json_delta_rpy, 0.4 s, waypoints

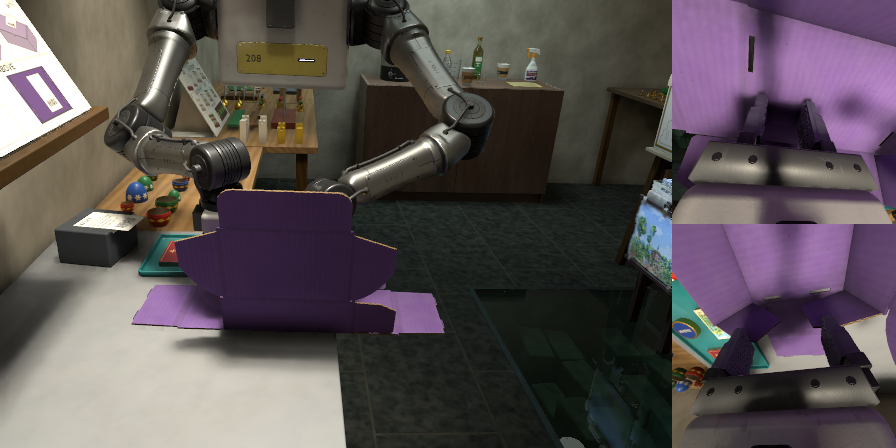R 565 -32 912, -9 -1 -100, 100 4 -9, 84. L 555 142 838, 17 1 -98, 6 -100 0, 39. Base. Camera 1422 180 1340, -92 -3 -38, -4 100 4

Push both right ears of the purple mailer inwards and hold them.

{"right": {"position": {"x": 1.8, "y": 1.9, "z": -10.9}, "rotation": {"roll": 0.2, "pitch": 1.8, "yaw": 0.1}, "grip": 0.57}, "left": {"position": {"x": -3.1, "y": 0.2, "z": -7.0}, "rotation": {"roll": 0.1, "pitch": -0.1, "yaw": -0.2}}, "base": {"forward": 0.1, "left": 0.0, "turn_left": 0.0}}
